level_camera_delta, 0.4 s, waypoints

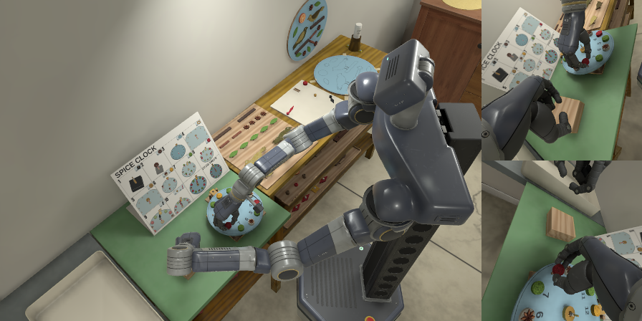R -124 1210 688, 0 100 1, -90 1 -43, 17, tips 15 31 124, 24 63 125, 6 63 125, -10 43 56, -22 42 51. L -217 1140 539, 0 100 0, 6 0 -100, 9, tips 17 -30 106, 18 -64 108, 7 -44 74, -10 -40 66, -21 -39 60. Base. Camera 1296, -5 77 63, 100 7 0

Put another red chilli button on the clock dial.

R499511501499500501486t501512497i499493498m500494498r500499500l501500501 L500500500500500500501t500500500i500499500m500500500r500500500l500500500 B500499500
